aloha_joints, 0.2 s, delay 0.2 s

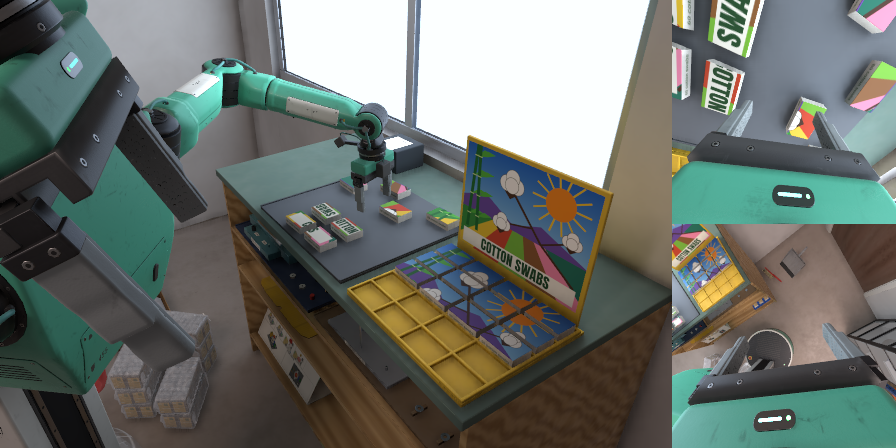R joints -1 122 45 114 -47 86 -151, 408 -297 520, 35 19 -92, 30 -95 -8, 110. L joints 75 94 -87 102 -94 76 -27, 432 626 66, 3 4 -100, 58 81 5, 90. Torso joints 613. Base. Camera 537 -505 673, -15 84 -51, 99 15 -5
[1.303, 1.637, -1.521, 1.782, -1.644, 1.330, -0.464, 0.82, -0.015, 2.135, 0.790, 1.988, -0.817, 1.510, -2.636, 1.00, 0.613, 0.000, 0.000, 0.000]

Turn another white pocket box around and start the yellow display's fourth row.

[1.381, 1.716, -1.611, 1.592, -1.575, 1.334, -0.024, 0.82, -0.019, 2.135, 0.795, 1.985, -0.817, 1.513, -2.635, 1.00, 0.612, 0.000, 0.000, 0.000]
